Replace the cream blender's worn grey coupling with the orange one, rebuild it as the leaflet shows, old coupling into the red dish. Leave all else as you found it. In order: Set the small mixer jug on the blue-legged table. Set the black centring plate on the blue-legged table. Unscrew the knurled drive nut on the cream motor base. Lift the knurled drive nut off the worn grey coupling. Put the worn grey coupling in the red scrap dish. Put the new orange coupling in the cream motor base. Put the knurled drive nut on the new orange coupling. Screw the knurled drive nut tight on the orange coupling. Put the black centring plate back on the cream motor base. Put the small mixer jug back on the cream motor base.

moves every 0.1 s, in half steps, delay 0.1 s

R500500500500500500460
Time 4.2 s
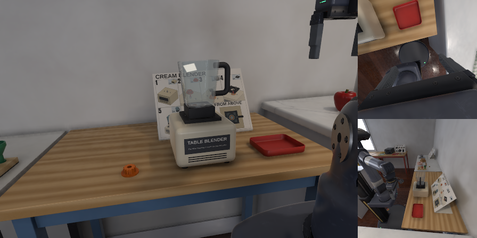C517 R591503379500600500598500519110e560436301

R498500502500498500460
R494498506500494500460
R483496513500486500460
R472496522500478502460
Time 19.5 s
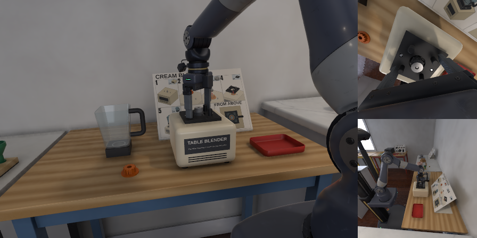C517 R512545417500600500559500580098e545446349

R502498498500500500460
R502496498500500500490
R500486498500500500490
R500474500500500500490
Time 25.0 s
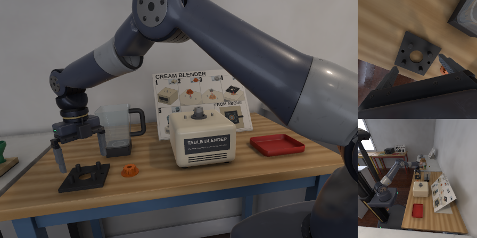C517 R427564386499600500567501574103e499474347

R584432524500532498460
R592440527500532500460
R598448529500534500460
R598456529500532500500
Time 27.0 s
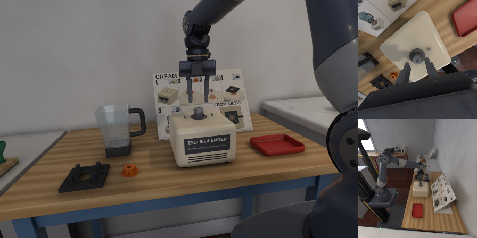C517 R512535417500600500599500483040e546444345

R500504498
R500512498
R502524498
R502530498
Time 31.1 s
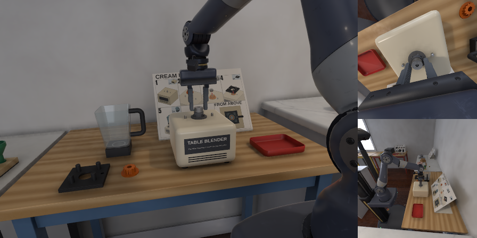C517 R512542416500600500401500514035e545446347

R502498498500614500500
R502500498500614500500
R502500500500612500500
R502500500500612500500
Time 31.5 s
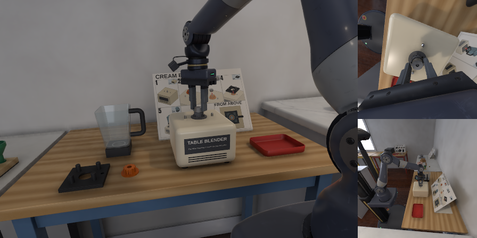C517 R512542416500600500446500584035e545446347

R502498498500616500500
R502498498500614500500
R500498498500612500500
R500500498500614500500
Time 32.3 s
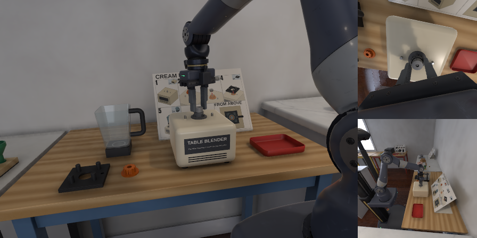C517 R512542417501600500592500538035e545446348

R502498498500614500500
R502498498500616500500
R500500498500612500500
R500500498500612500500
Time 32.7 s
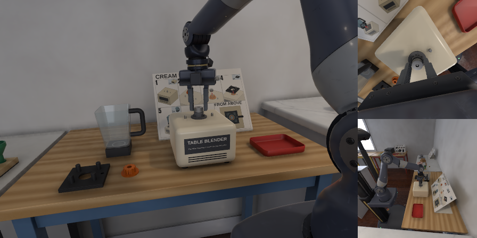C517 R512542416500600500593499464035e545446348

R502500500500614500500
R502498500502614500500
R502498498502614500500
R502500498500612500500
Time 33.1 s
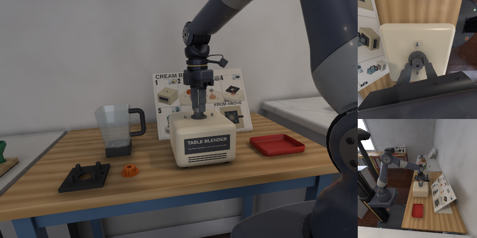C517 R512542416500600500523500403035e545446347

R502500500500614500500
R500498500500614500500
R500498498500608500465
R502500498500564500500
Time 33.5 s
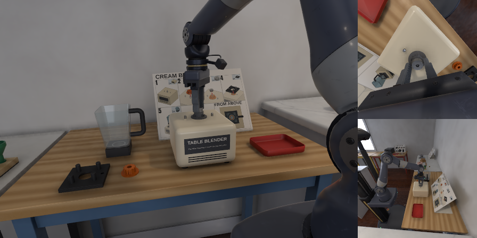C517 R512542417500600500441500419029e545446348

R502500498500522500500
hold
R502500498500492500500
R502498498500450500500
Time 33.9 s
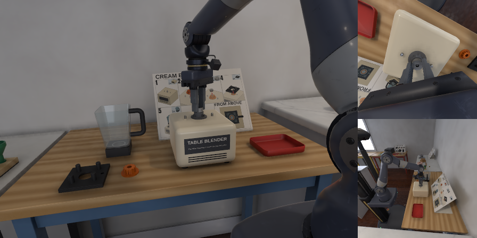C517 R512542417500600500435500424026e545446348

R502498498500408500500
R502498498500390500500
R502498498500388502500
R502498498500386502500
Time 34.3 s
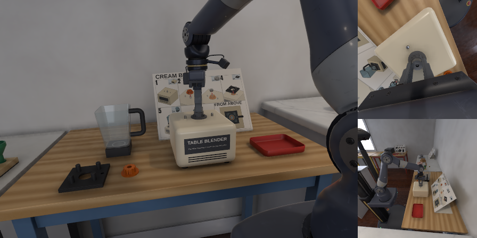C517 R512542416500600500506500400026e545446348

R502498498500384500500
R502498500500386500500
R502498500500386502500
R502498500500388502500
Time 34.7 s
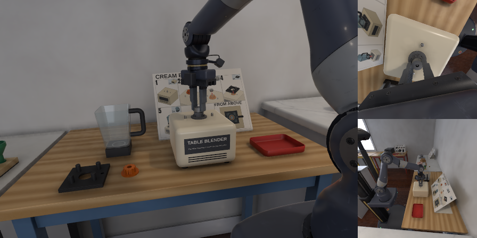C517 R512542416500600500581500441026e545446348

R502496500500386502500
R502496500502384502500
R502496500502386502500
R502496500500388502500
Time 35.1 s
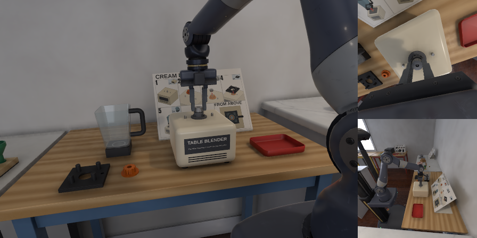C517 R512542416500600500597500524026e545446348

R502496500500388502500
R500496500500384502500
R500496500500386502500
R500496500500386502500
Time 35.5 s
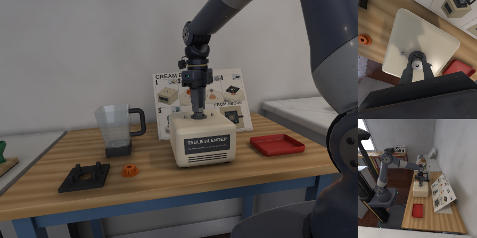C517 R512542416501600500544500590026e545446348

R500496500500388502500
R500496500500386502500
R500494498500386502500
R500494498500386500500
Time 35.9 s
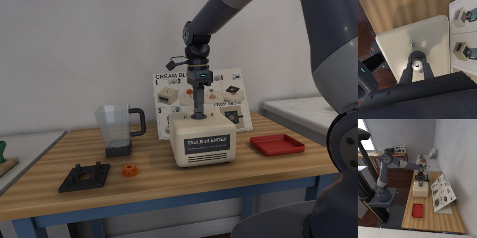C517 R512542416500600500460500592026e545446347

R500494498500386500500
R500494498500388502500
R500494498500384502500
R502494498500386500500
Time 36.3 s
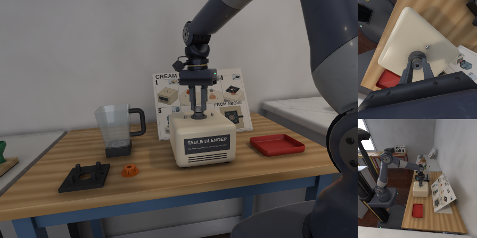C517 R512542417500600500404500528026e545446347

R502494498500396500500
R502494498500434502500
R502494498500478502500
hold
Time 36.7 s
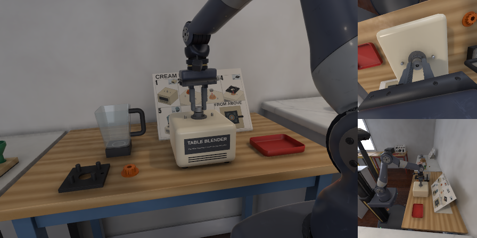C517 R512542417500600500402500479026e545446347

hold
R502494498500500500510
R502494498500500500509
hold
hold
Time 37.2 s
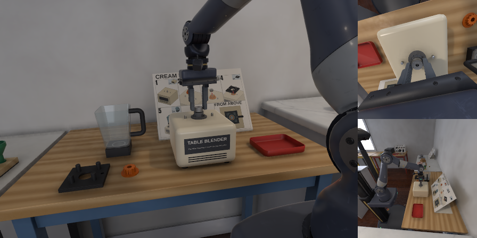C517 R512541417500600500402501478035e545445347

R502500498500508500500
R500500498500548500500
R500500498500592500500
R502500498500610500500
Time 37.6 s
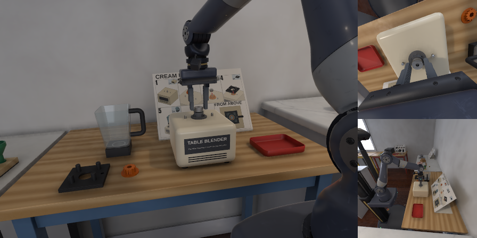C517 R512541416500600500400500504035e545446347

R502500498500614500500
R502498498500614500500
R502498498500614500500
R502500500500612500500
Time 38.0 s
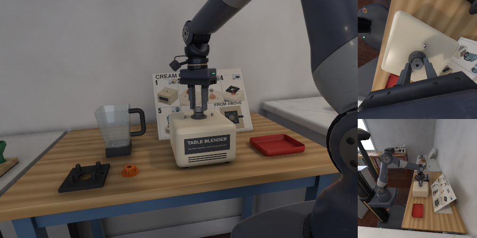C517 R512541416500600500430500572035e545446347

R502500500500612500500
R502500498500614500500
R502498498500614500500
R500498498500614500500
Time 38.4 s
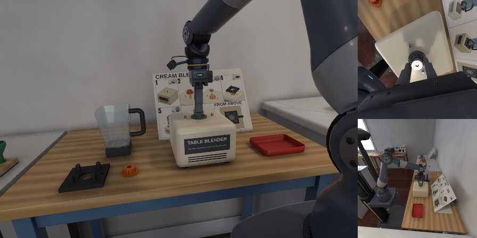C517 R512542416500600500509500600035e545446347

R500498500500612500500
R502500498500614500500
R502500498500614500500
R502500498500616500500
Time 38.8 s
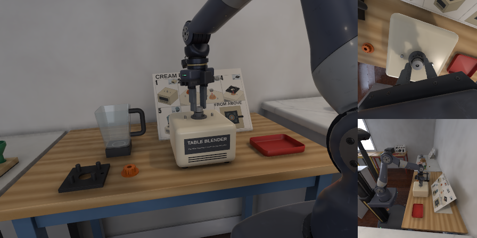C517 R512542416500600500587500549035e545446347

R502498500500616500500
R502498500500614500500
R500500498500612500500
R500500498500612500500
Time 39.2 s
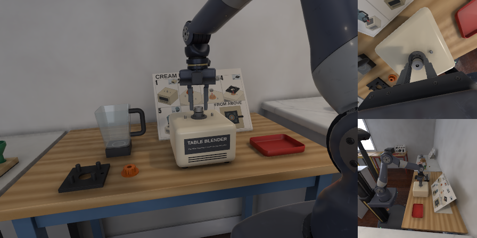C517 R512542417500600500593500464035e545446348

R502500498500616500500
R502498498500614500500
R502498498500614500500
R502498500500614500500
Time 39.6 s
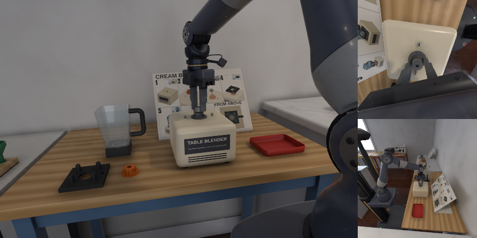C517 R512542416500600500533500405035e545446348

R502500500500614500500
R502500498500612500500
R502500498500604500465
R502498498502566500500
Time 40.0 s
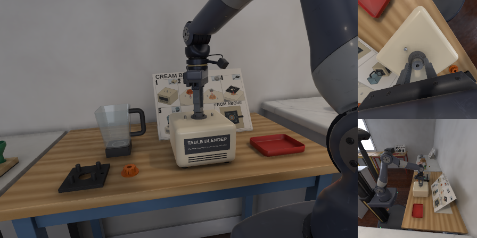C517 R512542416500600499458499409035e545446348

hold
R500498500500504500500
R500498500500492500500
R500498500500450500500
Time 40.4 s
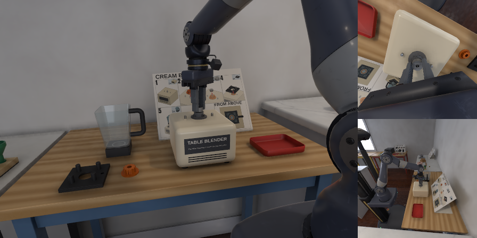C517 R512542416500600500434500425026e545446347

R500498500500408500500
R500498500500390500500
R500498500500386500500
R500496500500384500500
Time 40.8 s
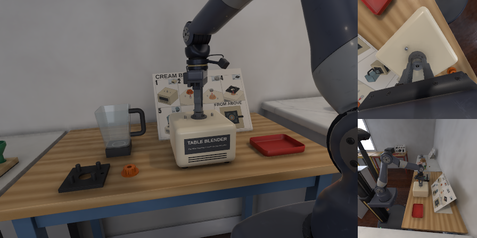C517 R512542416500600500485500401026e545446348

R500496498500384500500
R500496498500388500500
R500496498500384500500
R500496498500386500500
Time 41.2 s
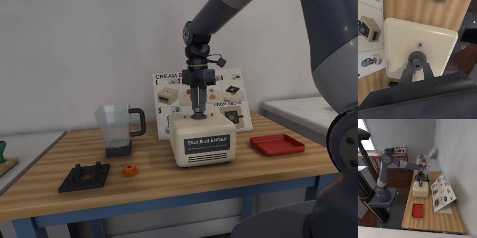C517 R512542417500600500574500432026e545446347

R500496498500386502500
R502496498500386502500
R502496498500384500500
R502496498500386500500
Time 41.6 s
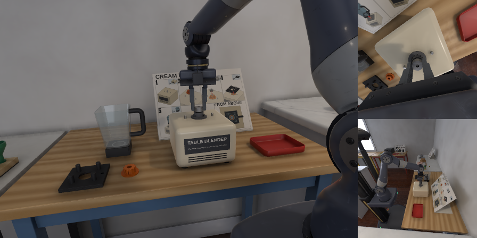C517 R512542417500600500599500513026e545446347

R502494498500386502500
R502494498500386500500
R502494498500386500500
R502494498500386502500
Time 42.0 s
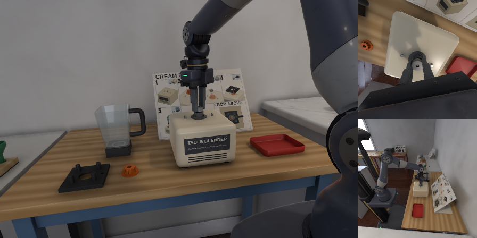C517 R512542416500600500554500584026e545446347

R502494498500386500500
R502494498500386500500
R502494498500388500500
R502494498500386500500
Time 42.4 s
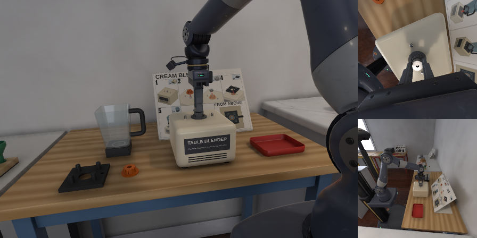C517 R512542416500600500481500598026e545446347

R502494500500386500500
R502494500500388500500
R502492500500384500500
R502492500500386500500
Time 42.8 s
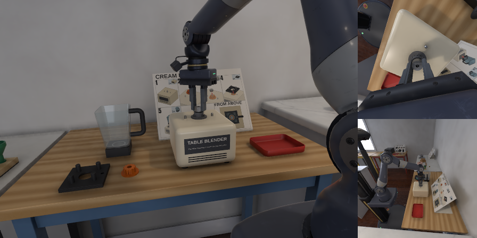C517 R512542416500600500408500540026e545446347

R502492500500392500500
R502492500500434500500
hold
R502492500500496500500
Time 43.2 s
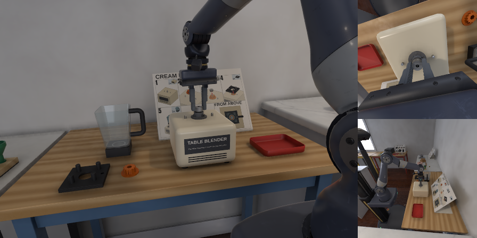C517 R512542416500600500402500479026e545446347

hold
hold
R502492500500502500510
R502492500500502500509
